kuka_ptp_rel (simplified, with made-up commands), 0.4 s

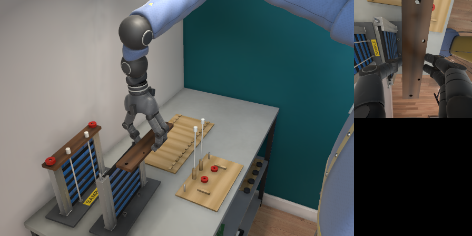R joints 108 23 -113 107 -71 15 -9, 703 -40 322, -7 -1 -100, -100 -3 7, 50, tips 0 -36 176, 15 36 178, -15 36 178. Torso joints 866. Base. Camera 218 637 907, 41 -75 -52, -88 -47 -2

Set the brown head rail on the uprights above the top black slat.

PTP_REL {A1 -1.87, A2 -4.04, A3 -1.50, A4 -9.41, A5 0.47, A6 2.38, A7 -8.46}
GRIP(34.9)
